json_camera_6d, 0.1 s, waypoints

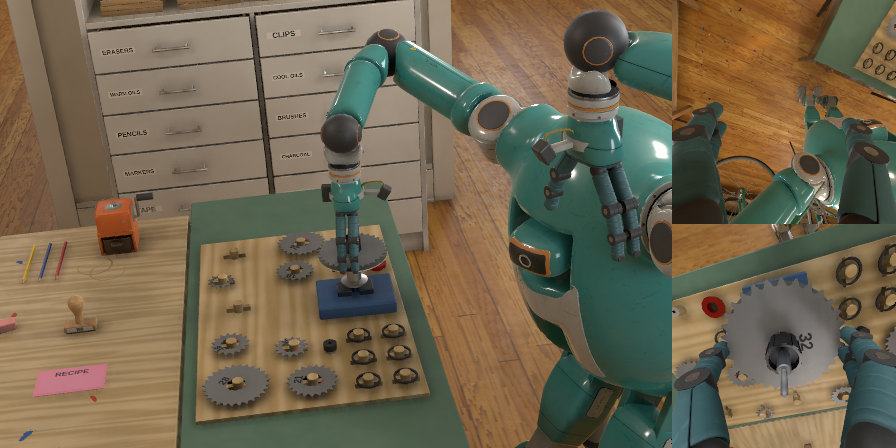R 30 44 1949, 9 88 46, -10 47 -88, 121, tips 0 -70 146, 12 69 147, -12 68 148. L 314 -2 1277, 7 88 47, -42 -40 81, 126, tips 0 75 145, 12 -74 147, -12 -74 147. Base. Camera 1092, -7 -88 -47
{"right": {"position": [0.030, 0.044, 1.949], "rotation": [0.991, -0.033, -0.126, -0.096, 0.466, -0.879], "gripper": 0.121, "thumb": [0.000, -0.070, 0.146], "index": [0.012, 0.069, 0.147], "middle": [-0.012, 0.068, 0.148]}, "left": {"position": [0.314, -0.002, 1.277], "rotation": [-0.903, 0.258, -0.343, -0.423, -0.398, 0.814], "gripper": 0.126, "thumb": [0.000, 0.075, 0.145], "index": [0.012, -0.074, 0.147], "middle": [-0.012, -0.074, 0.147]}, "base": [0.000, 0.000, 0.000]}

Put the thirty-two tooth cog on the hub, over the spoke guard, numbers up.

{"right": {"position": [0.030, 0.045, 1.949], "rotation": [0.992, -0.020, -0.121, -0.098, 0.463, -0.881], "gripper": 0.106, "thumb": [0.000, -0.062, 0.148], "index": [0.012, 0.064, 0.149], "middle": [-0.012, 0.062, 0.149]}, "left": {"position": [0.314, -0.003, 1.277], "rotation": [-0.903, 0.259, -0.343, -0.424, -0.400, 0.813], "gripper": 0.126, "thumb": [0.000, 0.075, 0.145], "index": [0.012, -0.074, 0.147], "middle": [-0.012, -0.074, 0.147]}, "base": [0.000, 0.000, 0.000]}
